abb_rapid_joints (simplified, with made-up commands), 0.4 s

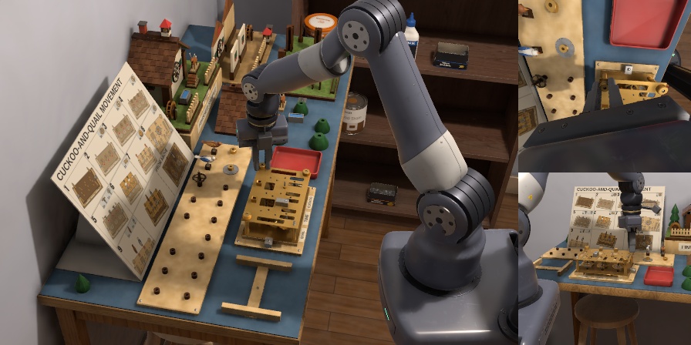R joints 42 42 86 -1 52 40, 407 -318 84, -1 0 -100, -99 -13 1, 15. Torso joints 532. Camera 461 956 1160, -3 -76 -65, -100 3 0
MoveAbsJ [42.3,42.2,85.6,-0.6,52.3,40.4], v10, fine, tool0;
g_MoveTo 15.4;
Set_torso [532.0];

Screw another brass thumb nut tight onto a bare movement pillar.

MoveAbsJ [42.1,42.2,85.7,-0.6,52.4,95.7], v10, fine, tool0;
g_MoveTo 9.7;
